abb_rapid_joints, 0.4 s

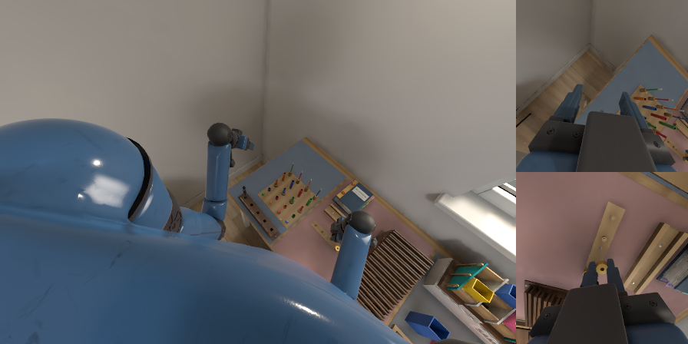R joints -2 -10 115 0 -105 -94, 370 -208 810, 0 0 -100, 100 10 0, 20. L joints 16 5 130 9 -102 -2, 510 301 1006, 56 0 -83, 12 -99 9, 70. Torso joints 685. Base. Camera 91 29 1595, 47 22 -86, 43 -90 0
T_ROB_R: MoveAbsJ [-1.5,-10.0,115.3,-0.1,-105.1,-94.0], vmax, fine, tool0;
T_ROB_R: g_MoveTo 20.2;
T_ROB_L: MoveAbsJ [15.7,4.9,130.4,9.1,-102.1,-2.5], vmax, fine, tool0;
T_ROB_L: g_MoveTo 70.0;
Set_torso [685.0];
Set_base [0.0,0.0,0.0];

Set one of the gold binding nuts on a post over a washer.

T_ROB_R: MoveAbsJ [-0.2,4.0,105.7,-0.3,-109.9,-105.0], vmax, fine, tool0;
T_ROB_R: g_MoveTo 10.9;
Set_base [0.0,0.2,0.0];
